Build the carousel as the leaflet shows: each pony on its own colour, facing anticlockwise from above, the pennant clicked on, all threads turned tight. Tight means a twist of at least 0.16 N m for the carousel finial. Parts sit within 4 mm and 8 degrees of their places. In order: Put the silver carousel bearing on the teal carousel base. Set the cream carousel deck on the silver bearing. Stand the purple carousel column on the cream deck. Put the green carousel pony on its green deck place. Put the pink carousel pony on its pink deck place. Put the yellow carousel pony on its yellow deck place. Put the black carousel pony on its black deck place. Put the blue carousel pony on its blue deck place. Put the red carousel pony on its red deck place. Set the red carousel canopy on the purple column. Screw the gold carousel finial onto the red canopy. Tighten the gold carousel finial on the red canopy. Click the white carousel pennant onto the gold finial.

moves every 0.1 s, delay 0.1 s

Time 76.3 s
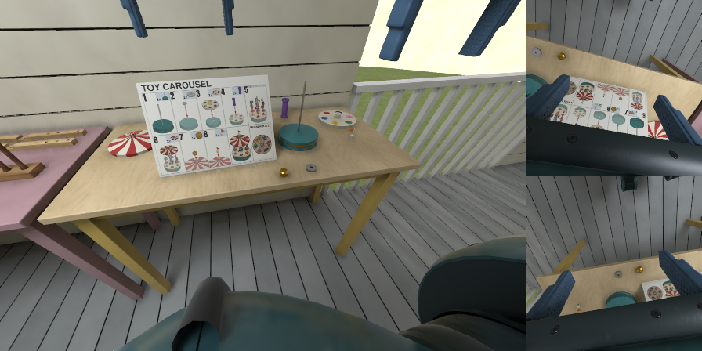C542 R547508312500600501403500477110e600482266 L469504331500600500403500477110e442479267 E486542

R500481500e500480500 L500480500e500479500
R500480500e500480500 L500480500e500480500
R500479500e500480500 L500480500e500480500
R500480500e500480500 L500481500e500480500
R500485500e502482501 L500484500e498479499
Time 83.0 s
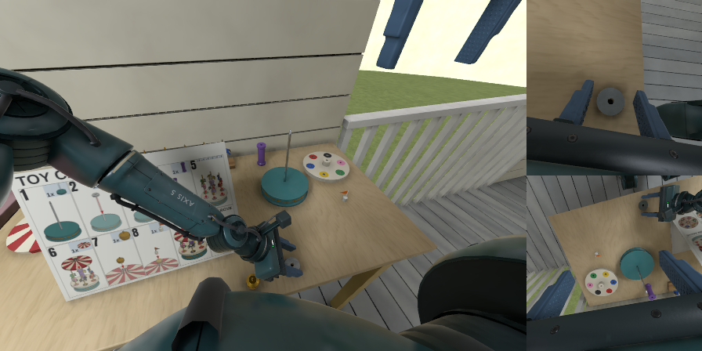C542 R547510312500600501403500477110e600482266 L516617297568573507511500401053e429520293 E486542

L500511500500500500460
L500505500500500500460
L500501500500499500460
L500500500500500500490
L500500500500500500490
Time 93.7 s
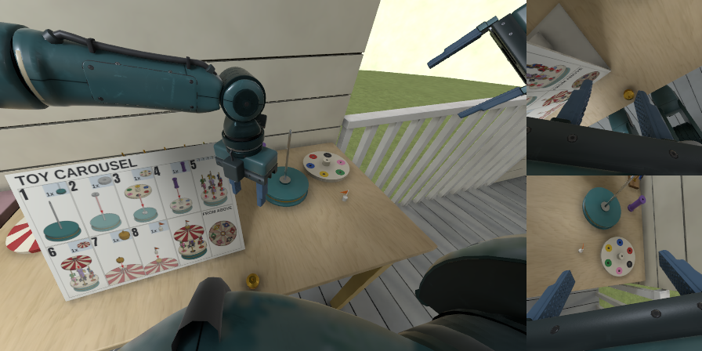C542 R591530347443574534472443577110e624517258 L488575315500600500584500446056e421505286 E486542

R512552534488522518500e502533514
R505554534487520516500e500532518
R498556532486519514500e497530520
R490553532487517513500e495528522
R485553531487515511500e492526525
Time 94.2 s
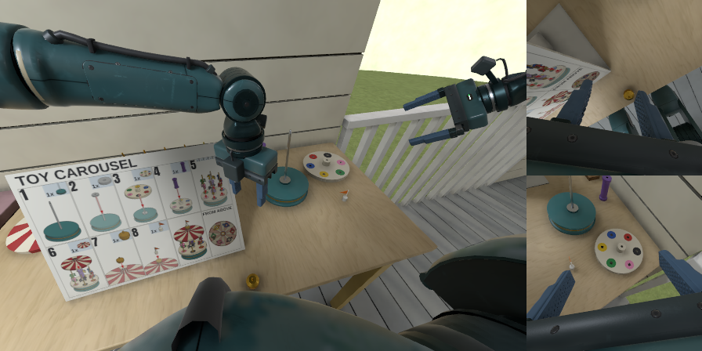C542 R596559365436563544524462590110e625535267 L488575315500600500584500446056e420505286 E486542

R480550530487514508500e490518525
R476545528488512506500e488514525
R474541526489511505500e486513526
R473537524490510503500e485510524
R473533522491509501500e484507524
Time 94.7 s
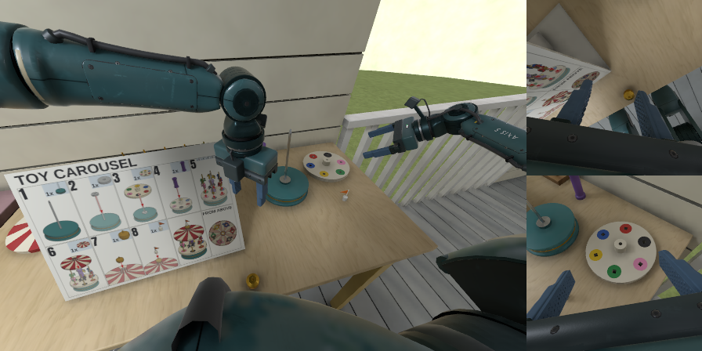C542 R585585381437563545550490586110e619546282 L488575315500600500584500446056e421505286 E486542

R475527520493508500500e485504522
R477523519494507499500e484502521
R479518518495506498500e484500519
R481514516497505498500e486497516
R484511514498505497500e487498516
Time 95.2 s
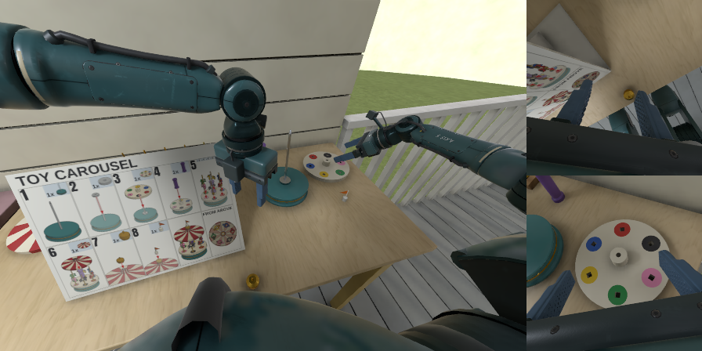C542 R571600393443569544562501578110e610549294 L488575315500600500584500446056e421505286 E486542

R488507513498505497500e489496511
R490505511499504498500e490495511
R492504509500503498500e492496509
R493502507500502498500
R496501504
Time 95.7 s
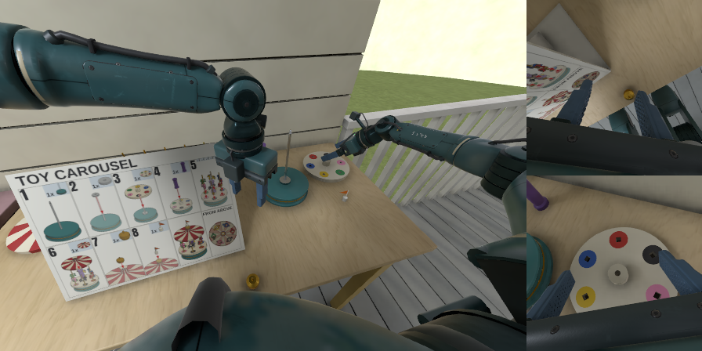C542 R564604399449572547568500573110e604547301 L488575315500600500584500446056e421505286 E486542

R498500503
hold
hold
hold
R500500500500501500460 L492497499
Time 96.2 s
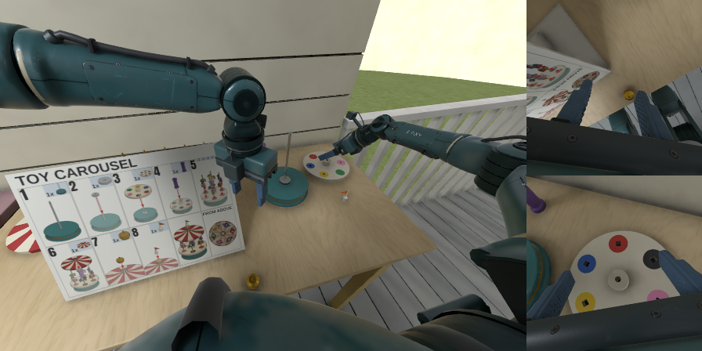C542 R563604401451573547569500573110e602547303 L488575315500600500584500446056e421505286 E486542

R500500500500501500460 L482493497
R500500500500500500460 L469487493e471493486
R500501499 L457482489e462490478
R500506499 L452479488e458492473
R500513498500500499460 L453480488e461495472
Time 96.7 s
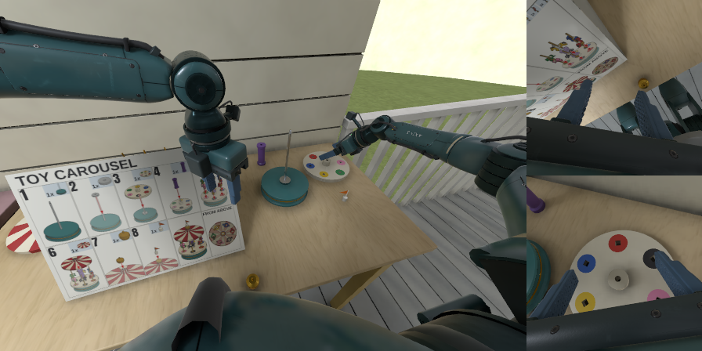C542 R563605401451573547569500572096e602547303 L473569311501600500584500446056e408502280 E486542

R500522498500501499460 L465485491e471497478
R501528498500501500463 L477491495e483499486
R501523500 L490496498
R500514500500500500460
R500505500500500500460
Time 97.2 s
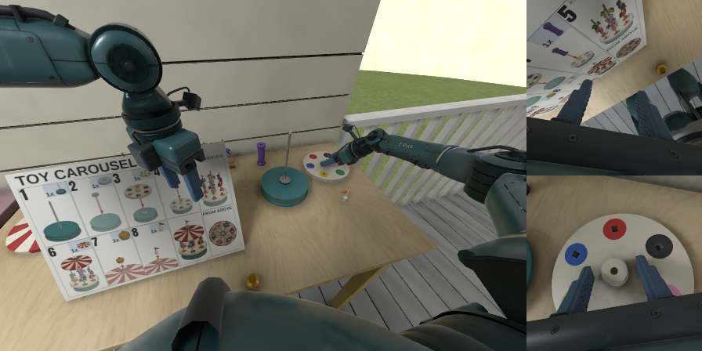C542 R563616400451573548570499572051e601551303 L459563308501600500584499446056e394501270 E486542

R500501500500500500460 L500500500
R500500500500500500463
hold
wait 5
R500499500
R500492500
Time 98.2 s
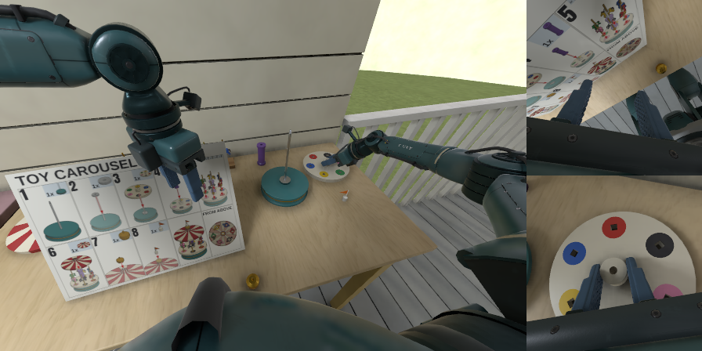C542 R563617400451573548570499572031e600552303 L459563308501600500584499446056e395501270 E486542

R500483500
R497469498500499500500
R493459495500498500500
R489450491500497500500
R484445488500495500500
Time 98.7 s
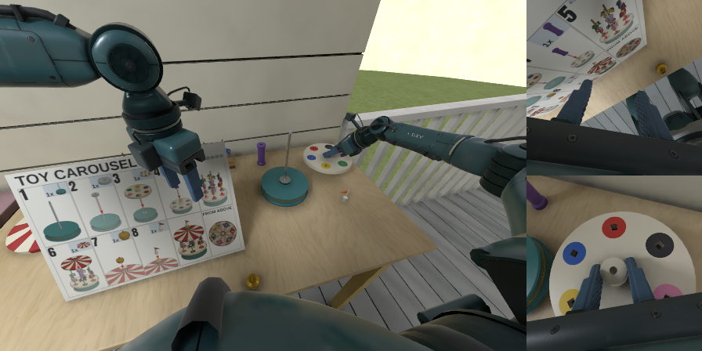C542 R561602398451574547568499573031e603546301 L459563308501600500584499446056e395501270 E486542

R482443486500495501500e509477493
R481442485500495501500e506477493
R482443485500495500500
R482444486500495500500
R483445488500495501500
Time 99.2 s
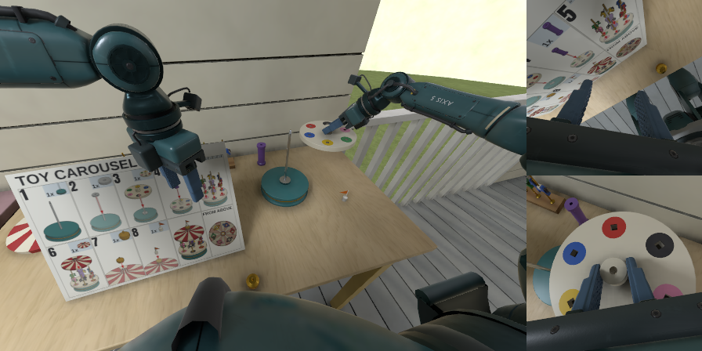C542 R552571391447574542561499579031e608535298 L459563308501600500584499446056e395501270 E486542

R484449489500495500500
R488462491501496500500
R493475494
R497488498
hold
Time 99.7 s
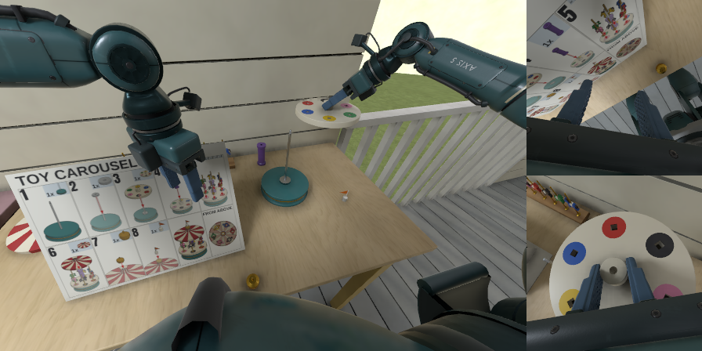C542 R545551386444573539556499583031e607528298 L459563308501600500584499446056e395501270 E486542

hold
hold
R493500495
R483501489
R470501480e502496497
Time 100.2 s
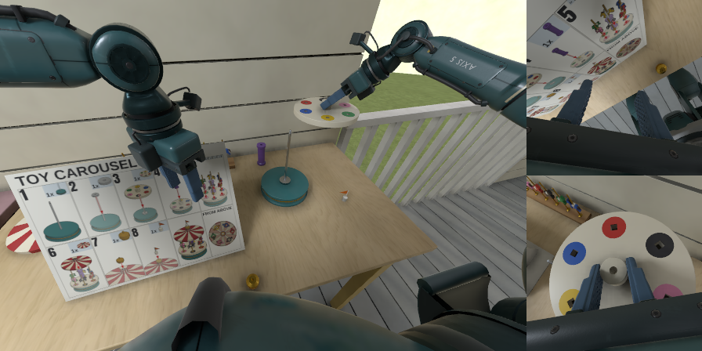C542 R543551385444573539556499583031e606528298 L459563308501600500584499446056e395501270 E486542

R459501473e500494499
R453501470e497494502
R453503470
R463505476
R476507484
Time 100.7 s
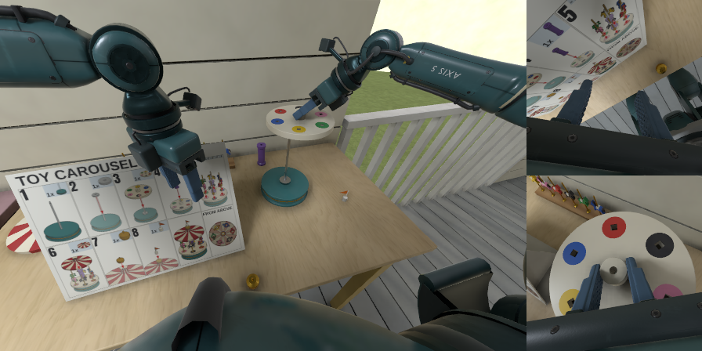C542 R520552371444573539556499583031e606525299 L459563308501600500584499446056e395501270 E486542

R488510492
R497512498
R500511500
R501509500
R501506500
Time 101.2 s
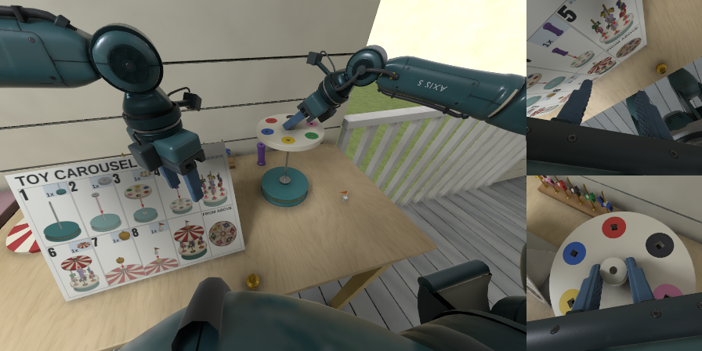C542 R515558368443573539556499583031e605526300 L459563308501600500584499446056e395501270 E486542

hold
hold
hold
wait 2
R499498500
R499498499
